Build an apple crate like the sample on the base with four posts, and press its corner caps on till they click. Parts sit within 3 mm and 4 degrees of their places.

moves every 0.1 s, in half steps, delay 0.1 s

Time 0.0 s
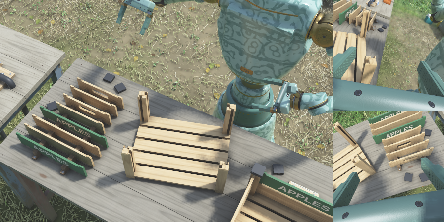C555 R463797559459567438418503557110e492820635 L587812490417531546545490589110e697819488

hold
B500497503
B499490511
R499500501 B498480521
B497471531
L496498504 B497464538
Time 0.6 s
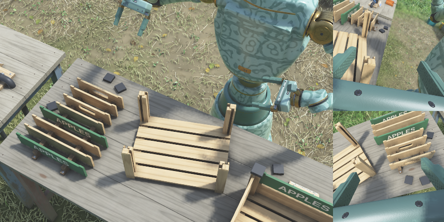C555 R459797556462567436416503554110e487820634 L587812492415531542541489591110e696819493

B497458544
B497456546
B497456546
B497458544
B498462540
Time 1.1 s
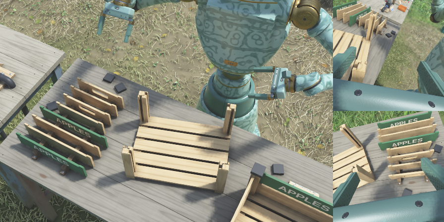C555 R445797544473567431408503539110e460820626 L581812503409531527525490596110e690819521

B498469532
B498478524
B499488513
hold
hold
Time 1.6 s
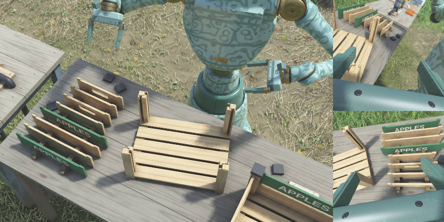C555 R438797537480567428405503530110e444820617 L578812508407532518515490598110e683819539

hold
hold
hold
hold
hold
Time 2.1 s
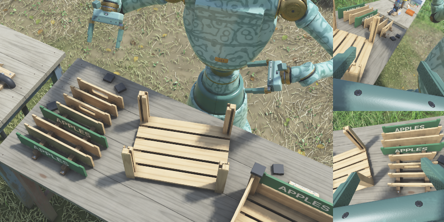C555 R438797537480567428405503530110e444820618 L578812508407531518516490598110e683819539

R500504500e499496510 L500504500
R500518500e496494530 L500518500e509502495
R500534500e495502537 L500534500e514510492
R499542498e497514531 L502542499e512522493
R499544498500500500500e499522523 L500544500e511526494
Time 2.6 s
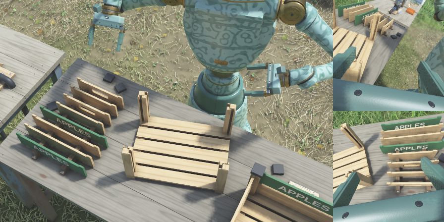C555 R438803537480567429405503530110e443820623 L578818508407531518516489598110e685820538

R499538503e499522519 L500538500e510524492
R500520504e499512514 L501522502e508512493
Re500498512 L501506502e505500497
hold
hold
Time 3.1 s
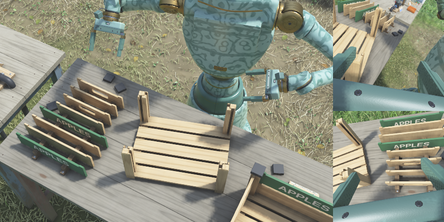C555 R438809537480567429405503530110e443823627 L578824508407531518516490598110e687825537

hold
hold
hold
R499498498497502499500
R494496489495502498500
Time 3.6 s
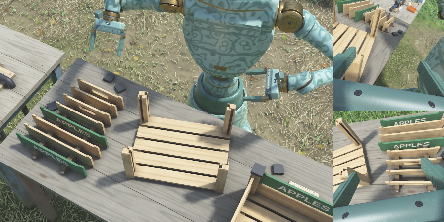C555 R438809537480567428405503530110e443823628 L578824508407531518516489598110e687825537

R491492480491504496500
R486490471487506493500
R482486464482508492500
R478482455479508491500
R471478447476510490500
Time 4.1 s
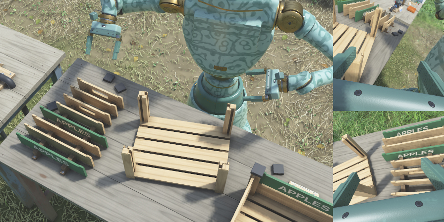C555 R434807529479559422407513534110e442824625 L578824508407531518516489598110e687825537

R465472441473512492500
R462468434469512494500
R459464429466512496500
R457460426462512498500
R456456424460510502500
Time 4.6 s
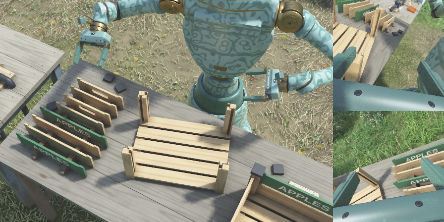C555 R423797509473534410413531538110e439825614 L578824508407531518516489598110e687825537

R458450423461510508500
R464446422461508512500
R471442422460504519500e492500448
R481440424462500526500e492494448
R496440427463496532500e493490449
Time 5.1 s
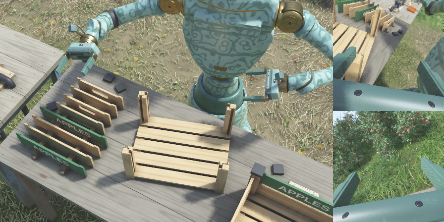C555 R414784489466501406411532532110e436825602 L578824508407531518516489598110e687825537

R513442429467490539500e492484452
R531450433473486547500e492480452
R548460435477480554500e491474455
R563478440483474557500e491470459
R572502444494470560500
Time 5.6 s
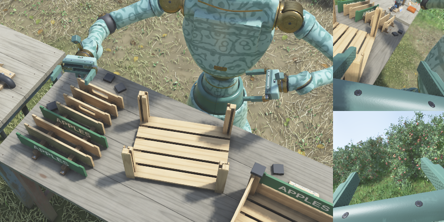C555 R421770470486466407401499515110e434819589 L578824508407531518516489598110e687825537

R576528451505466563500
R572554460512464564500e494460472
R567572472521460559500e495464471
R562580484529458553500
R552582499534458545500
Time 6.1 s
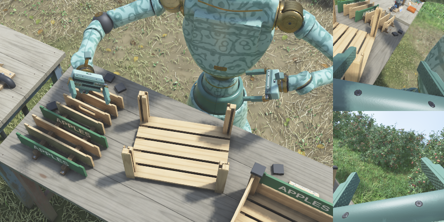C555 R441785458539485409422443476110e432807578 L578824508407531518516489598110e687825537

R535582513537460539500 L501498502
R514584526543466536500
R497582536548472533500e500458484
R481574545549478528500e500456484
R465566553550484525500e501458490
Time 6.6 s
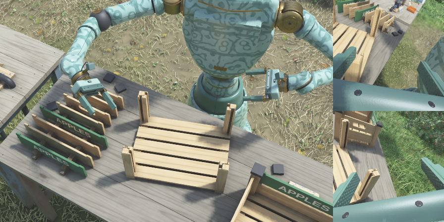C555 R445805464560531426452440436110e432799574 L578824508407531518516489598110e687825537

R456554561551492522500
R451542564551496518500
R449530565549500514500
R451520564543504513500
R452510563540508510500e501468502
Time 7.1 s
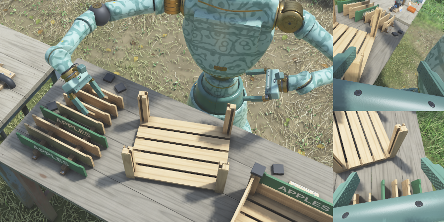C555 R432818480555569453464469412110e432790571 L578824508407531518516489598110e687825537

R458502557536510508500
R463498550531510506500
R470498544527510503500
R476494536523510504500
R483494528515508503500
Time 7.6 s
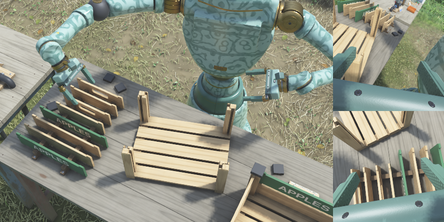C555 R421819495547583471456494410110e432783572 L578824508407531518516489598110e687824537

R488496520510504501500
R492496511507502501500
R497498504
hold
hold
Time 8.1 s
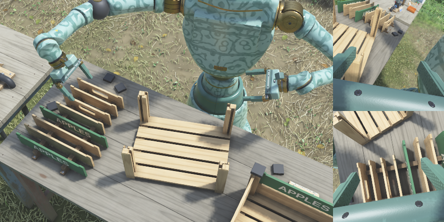C555 R418818498546586476453500412110e432781572 L578824508407531518516489598110e687824537

hold
R501526502500500500486 L525500495
R501556502500500500462 L551500488
R501582502 L574500485
R501598502498500501471 L584498483
R501604502 L575498484500500500500
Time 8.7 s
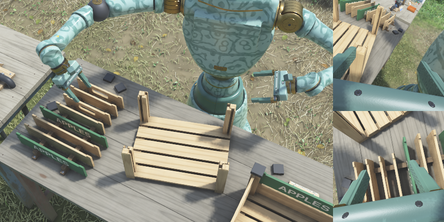C555 R418830498546586476453500412072e431786573 L588824505407531518516490598110e693818543

R501602502500500500488 L557500487
R501584502 L529500495
R501562502 L509500500
R501532502
R498508501
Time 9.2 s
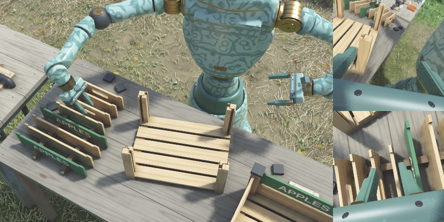C555 R419854498546586476453500412036e432796572 L600824503407531518516490598110e696813549

hold
hold
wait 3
R501498502
hold
hold
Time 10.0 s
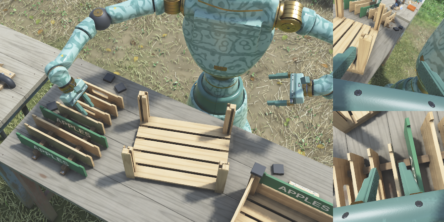C555 R419855498545586476453500412036e432797572 L600824503407531519516489598110e696813549

hold
R498524496
R494550494500502500500
R494574494
R497586495 L500498500
R498574496
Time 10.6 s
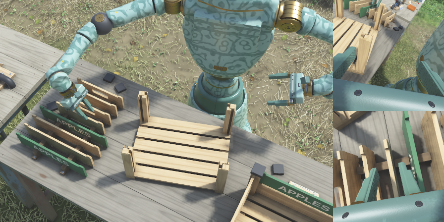C555 R418865497545586476452500412036e434801568 L600824503407531519516489598110e696813549

R500550500
R501524502
hold
hold
R498498501498500501464
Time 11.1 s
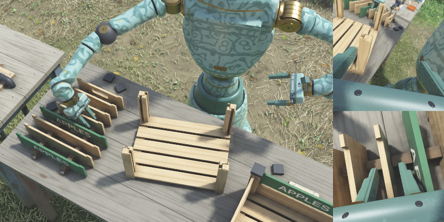C555 R417877497545586476452500412036e437808563 L600824503407531519516489598110e696813549

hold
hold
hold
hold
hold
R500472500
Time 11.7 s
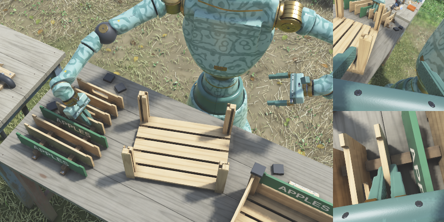C555 R417877497545586475452499412008e437808563 L600824503407531519516489598110e696813549

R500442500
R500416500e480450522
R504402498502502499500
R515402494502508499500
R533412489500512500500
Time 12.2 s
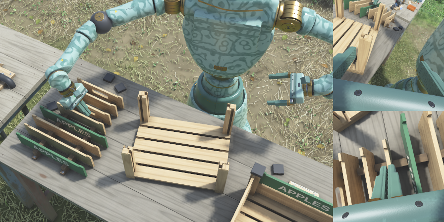C555 R419855496544586474450500414000e432796571 L600824503407531519516489598110e696813549

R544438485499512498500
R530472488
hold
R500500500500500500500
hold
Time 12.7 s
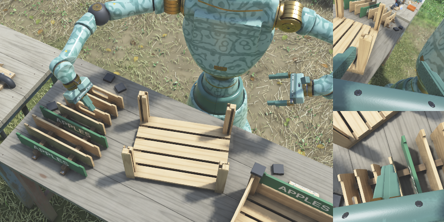C555 R425847494543586471445500417000e431793575 L600824503407531519516489598110e696813549

hold
hold
R487514505500496500519
R475528509500490500536
R472534511500488500500
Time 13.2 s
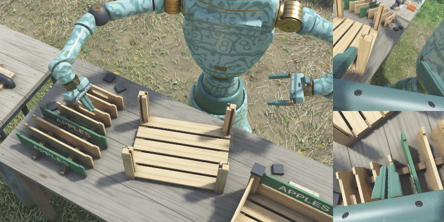C555 R422849494543586472447500415018e431793574 L600824503407531519516489598110e696813549

R474530510500490500500
R485516506
R495504503
hold
hold
R501526502
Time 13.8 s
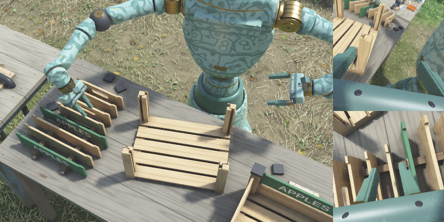C555 R418854496545586475452500412036e433796569 L600824503407531519516489598110e696813549

R501556502
R500580500
R500588500
R501574502500500500500
R501552502
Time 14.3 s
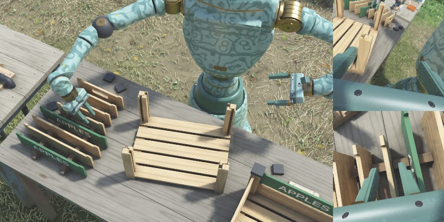C555 R418870496545586475452500412036e435804565 L600824503407531519516489598110e696813549

R501526502
hold
hold
R500498500500500500464
hold
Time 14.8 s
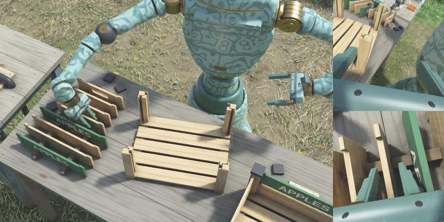C555 R418878496545586475452500412035e437808562 L600824503407531519516489598110e696813549

hold
hold
hold
hold
R500472500
R498442501
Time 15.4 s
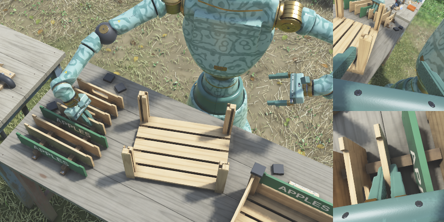C555 R418878496545586475452500412008e437808562 L600824503407531519516489598110e696813549

R498416501
R504402498
R515402494500506500500
R532410487500514500500
R556428478500516500500
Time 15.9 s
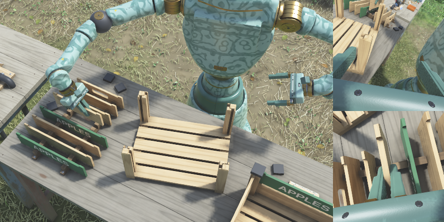C555 R420853495544586473449500414008e431795573 L600824503407531519516489598110e696813549

R579444470500516500500
R588454465500516500500
R591460466500516500500
R591460466500518500500e501484497
R591462466500522500500e503482489
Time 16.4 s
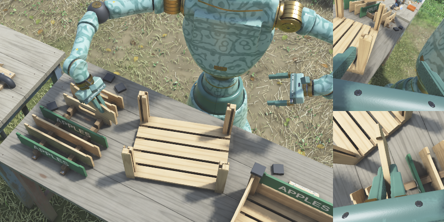C555 R440840487540586468437500422008e430791576 L600824503407531519516489598110e696813549

R592462463500524500500
R590462464500526500500
R591462466499526498500
R590464464498526501500
R588468465498528501500
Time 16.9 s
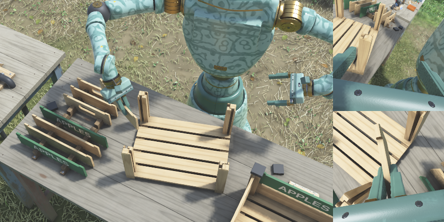C555 R466830478532586460421500438008e432787570 L600824503407531519516489598110e696813549

R591468466500528500500
R593470465500528500500
R594474464500528500500e540474432
R594476464498528501500e548472430
R593478465498528501500e555474431
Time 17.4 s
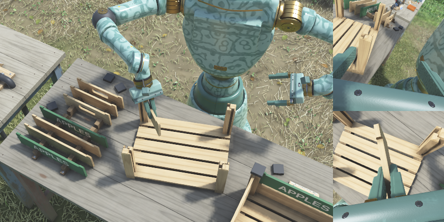C555 R491822468520586453408500461008e441782553 L600824503407532519516489598110e696813549

R593480465500528500500e566472429
R593484465500526500500
R594486464498526501500
R595486466498526501500
R596488468498524501500
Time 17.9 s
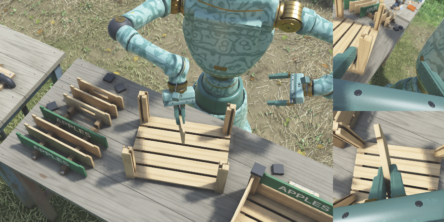C555 R517817458507586449401500486008e460775534 L600824503407532519516489598110e696813549

R595488466497522499500
R595490466497520499500
R596492468500516500500
R596496468500516500500
R590504469498518501500
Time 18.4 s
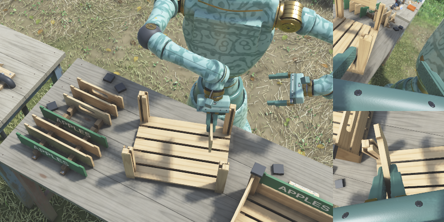C555 R544815448497586449400500506008e490771521 L600824503407532519516489598110e696813549

R564520479497514499500
R531532490497510499500
R507524496500506500500
hold
hold
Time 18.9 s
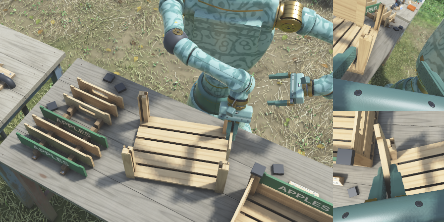C555 R559820443490586449402500519008e510775518 L600824503407532519516489598110e696813549

hold
R500520504499498498500
R502538508
R500538504499498498500
R499532503
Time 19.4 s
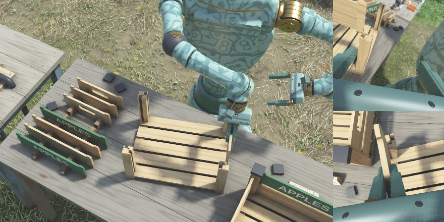C555 R559826444491586449402501518008e509777518 L600824503407531519516489598110e696813549

R499538503
R499552503
R500578500
R501596502
R501602502
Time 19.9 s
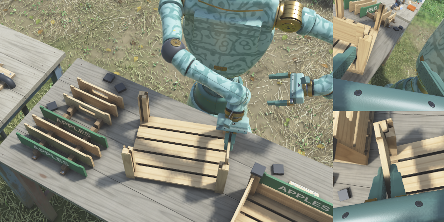C555 R559842444492586449402501517008e508786517 L600824503407531519516489598110e696813549

R501602502
R502598504
R502588504
R502566504
R501542502
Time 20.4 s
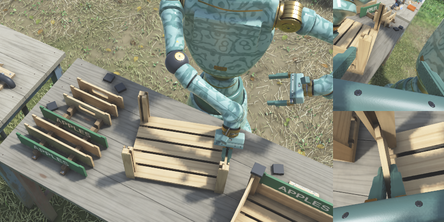C555 R559870444492586449402501518008e512804518 L600824503407532519516489598110e696813549

R501520502
hold
hold
R501502502500500500525
hold
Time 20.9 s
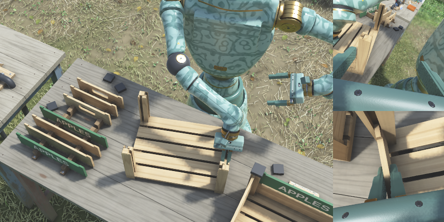C555 R559872444492586449402501518013e512806519 L600824503407531519516489598110e696813549

hold
hold
R498482501
R498456501
R489436506500496500500
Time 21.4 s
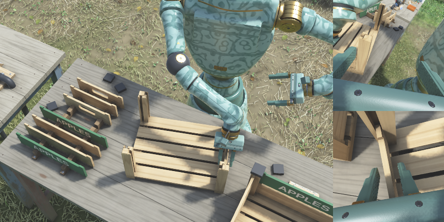C555 R559870444492586449402501518033e512805519 L600824503407531519516489598110e696813549

R470426516500488500500
R449428528500484500500
R428442540500484500500
R416454546503484501500
R412460548503484501500
